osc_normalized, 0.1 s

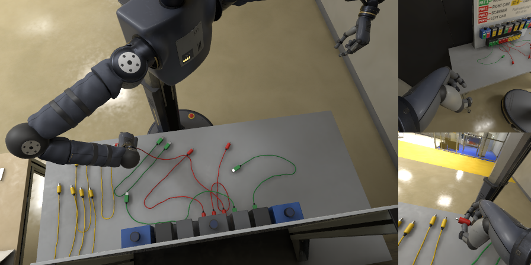R 41 -379 89, -33 -27 -90, -63 77 0, 2, tips 18 37 105, 19 62 107, 6 45 62, -10 42 56, -22 42 51. L 502 490 296, -29 -37 -88, -79 62 0, 15, tips 15 -25 124, 15 -68 125, 7 -43 74, -10 -40 66, -22 -39 60. Base. Camera 547 -451 1108, -26 31 -91, 75 66 1

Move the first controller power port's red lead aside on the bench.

[0.013, 0.046, -0.122, 0.006, 0.004, -0.025, 1.00, 0.000, 0.000, 0.000, 0.000, 0.000, 0.000, 0.000, 0.000, 0.000, 0.000, 0.000, 0.000, 0.000, 0.000, 0.000, 0.000, 0.000, 0.000, 0.000, 0.000, 0.000, 0.68, 0.000, 0.000, 0.000, 0.000, 0.000, 0.000, 0.000, 0.000, 0.000, 0.000, 0.000, 0.000, 0.000, 0.000, 0.000, 0.000, 0.000, 0.000]
